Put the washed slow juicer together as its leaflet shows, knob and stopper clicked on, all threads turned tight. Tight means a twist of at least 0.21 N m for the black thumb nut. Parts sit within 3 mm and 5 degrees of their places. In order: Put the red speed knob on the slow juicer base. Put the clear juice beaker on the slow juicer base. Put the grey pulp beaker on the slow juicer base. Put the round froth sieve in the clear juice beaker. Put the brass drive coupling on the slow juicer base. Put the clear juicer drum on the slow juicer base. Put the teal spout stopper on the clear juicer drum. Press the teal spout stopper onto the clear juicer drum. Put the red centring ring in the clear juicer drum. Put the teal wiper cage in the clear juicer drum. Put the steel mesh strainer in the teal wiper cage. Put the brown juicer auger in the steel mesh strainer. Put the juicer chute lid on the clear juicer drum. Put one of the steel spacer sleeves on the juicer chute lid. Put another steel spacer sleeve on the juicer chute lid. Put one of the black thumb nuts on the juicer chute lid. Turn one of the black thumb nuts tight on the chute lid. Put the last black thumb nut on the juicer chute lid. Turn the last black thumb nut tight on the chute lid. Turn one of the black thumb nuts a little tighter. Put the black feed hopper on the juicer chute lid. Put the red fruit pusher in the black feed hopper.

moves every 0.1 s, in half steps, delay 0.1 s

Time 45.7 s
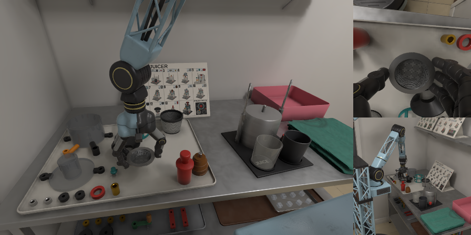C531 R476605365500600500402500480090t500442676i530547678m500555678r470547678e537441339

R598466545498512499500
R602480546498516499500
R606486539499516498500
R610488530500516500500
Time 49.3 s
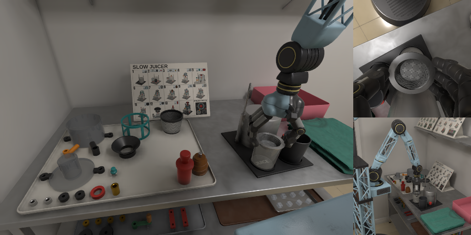C531 R587598376500600499404500527090t500442676i530547678m500555678r470547678e597423328

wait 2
R500498500t500504500i500499500m500495500r500499500
Rt500499500i500499500m500499500r500499500
R500498500i500501500m500501500r500501500
hold
Rt500499500i500502500m500501500r500502500
Ri500502500m500502500r500502500
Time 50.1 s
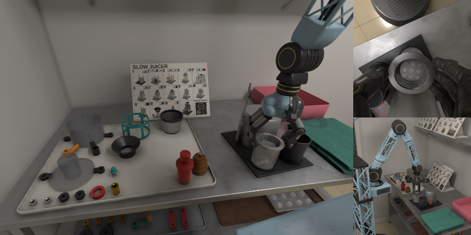C531 R587598376500600500404500527093t500440676i530548678m500556678r470548678e597423329

Rt500495500i500506500m500505500r500506500
R500496500t500492500i500512500m500508500r500512500
R500484500t500494500i500512500m500506500r500512500
R493470498t500497500i500509500m500502500
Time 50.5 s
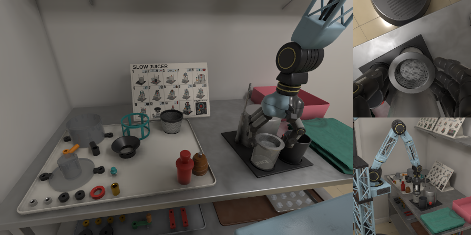C531 R587598376500600500404500527102t500436676i530554678m500561678r470554678e597423328

R473462493t500501500m500499500
R446462486t500507500i500497500r500498500
R417468479t500510500i500493500m500495500r500493500
R401474473t500512500i500490500m500492500r500490500
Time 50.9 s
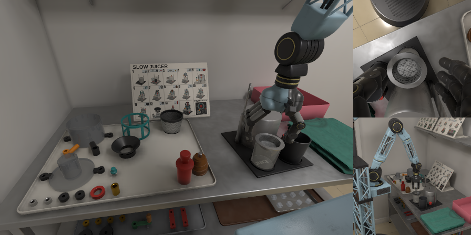C531 R581591374500600500404500527104t500435676i530562678m500563678r470562678e594419321

R393482472501498502500t500509500i500489500m500490500r500489500
R388488471t500506500i500489500m500489500r500489500
R388490471t500504500i500488500m500489500r500489500
R388492471498498501500t500505500i500488500m500489500r500488500
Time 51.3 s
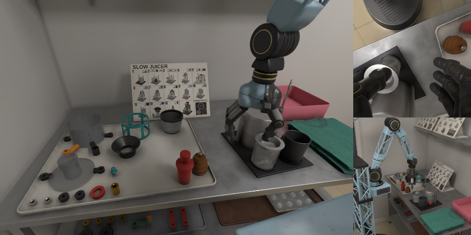C531 R560587369500600500404500526083t500446676i530549678m500553678r470549678e584417316

R389494473t500508500i500488500m500488500r500488500
R390496470t500510500i500488500m500488500r500488500
R388496471501498502500t500511500i500494500m500488500r500495500
R388498471501496502500t500512500i500495500m500495500r500495500
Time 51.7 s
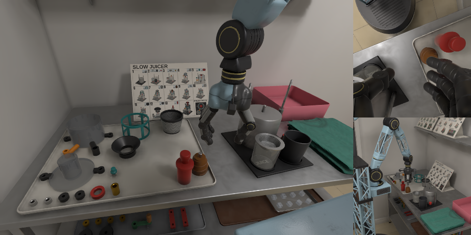C531 R538585363501600500403501526062t500453676i530535678m500539678r470535678e574417316

R388500471t500512500m500495500r500497500
R391502472t500502499i500497499
R390506470499498502500t500504498i500496499m500494499r500496499
R390508470t500503500i500499500m500498500r500499500
